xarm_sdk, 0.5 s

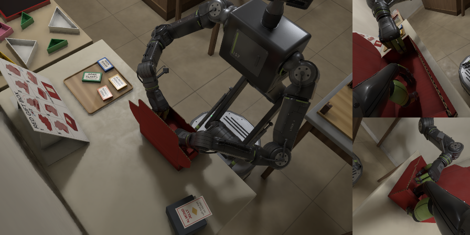R 451 -125 38, 28 7 -96, -6 100 5, 5, tips 13 34 123, 23 54 123, 6 54 122, -10 43 55, -22 42 50. L 455 38 17, 1 0 -100, -13 99 0, 24, tips 15 -26 124, 24 -65 125, 6 -65 124, -10 -41 60, -21 -40 55. Base. Camera 881 419 1171, -37 -37 -85, -76 65 5
right.set_servo_cartesian([451.3, -124.9, 37.8, 176.9, 16.3, -177.4])
right.set_gripper_position(42)
right.move_thumb(12.9, 34.4, 123.4)
right.move_index(22.5, 54.1, 123.0)
right.move_middle(6.2, 54.1, 122.4)
right.move_ring(-9.9, 43.1, 54.9)
right.move_little(-22.0, 41.8, 50.2)
left.set_servo_cartesian([455.2, 37.6, 17.0, 179.9, 0.8, -172.3])
left.set_gripper_position(209)
left.move_thumb(14.6, -26.3, 123.7)
left.move_index(23.6, -65.1, 124.7)
left.move_middle(6.2, -64.6, 124.2)
left.move_ring(-9.7, -40.9, 59.9)
left.move_little(-21.2, -40.0, 54.6)
base.move(0.0, 0.0, 0.0)

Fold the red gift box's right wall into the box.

right.set_servo_cartesian([449.1, -122.3, 17.1, 178.0, 14.9, -177.1])
right.set_gripper_position(0)
right.move_thumb(16.8, 50.9, 118.5)
right.move_index(22.1, 51.4, 122.1)
right.move_middle(6.2, 51.4, 122.3)
right.move_ring(-10.0, 43.0, 55.8)
right.move_little(-21.7, 41.8, 50.3)
left.set_servo_cartesian([453.8, 38.6, 4.0, 180.1, 0.4, -172.4])
left.set_gripper_position(179)
left.move_thumb(15.4, -29.7, 123.9)
left.move_index(23.4, -66.3, 124.9)
left.move_middle(6.2, -65.7, 125.2)
left.move_ring(-10.0, -41.7, 58.9)
left.move_little(-21.6, -40.8, 53.8)
base.move(0.0, 0.1, 0.0)
